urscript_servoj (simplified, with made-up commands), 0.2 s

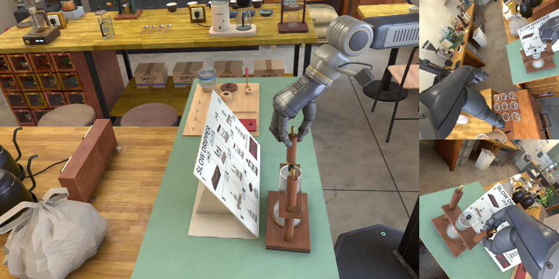R joints -78 83 84 80 -79 -57 -4, 537 84 1135, 1 1 -100, 100 4 1, 13, tips 15 32 124, 24 60 125, 6 60 125, -10 43 56, -22 42 50. L joints 92 94 -42 110 98 -98 22, 361 369 1349, 0 0 -100, -100 0 0, 96, tips 15 12 123, 21 -106 124, 4 -106 125, -13 -107 122, -28 -104 102. Torso joints 736. Base. Camera 827 661 1613, -14 -79 -60, -97 24 -8
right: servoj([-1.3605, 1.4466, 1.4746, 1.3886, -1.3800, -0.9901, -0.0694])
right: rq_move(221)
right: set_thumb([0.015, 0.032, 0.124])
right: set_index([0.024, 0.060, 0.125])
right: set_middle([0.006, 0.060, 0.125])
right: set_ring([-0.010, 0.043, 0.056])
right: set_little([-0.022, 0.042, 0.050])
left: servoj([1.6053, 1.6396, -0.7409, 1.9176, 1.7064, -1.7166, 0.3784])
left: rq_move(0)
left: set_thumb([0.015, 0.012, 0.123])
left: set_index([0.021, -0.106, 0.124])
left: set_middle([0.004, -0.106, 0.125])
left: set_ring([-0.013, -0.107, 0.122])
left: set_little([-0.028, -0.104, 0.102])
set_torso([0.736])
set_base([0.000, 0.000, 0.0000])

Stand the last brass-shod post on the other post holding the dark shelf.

right: servoj([-1.3590, 1.4425, 1.4789, 1.3867, -1.3785, -0.9901, -0.0689])
right: rq_move(254)
right: set_thumb([0.017, 0.052, 0.117])
right: set_index([0.023, 0.049, 0.121])
right: set_middle([0.006, 0.050, 0.121])
right: set_ring([-0.011, 0.042, 0.056])
right: set_little([-0.021, 0.041, 0.051])
left: servoj([1.6043, 1.6408, -0.7409, 1.9161, 1.7068, -1.7169, 0.3784])
set_base([0.000, 0.000, -0.0001])
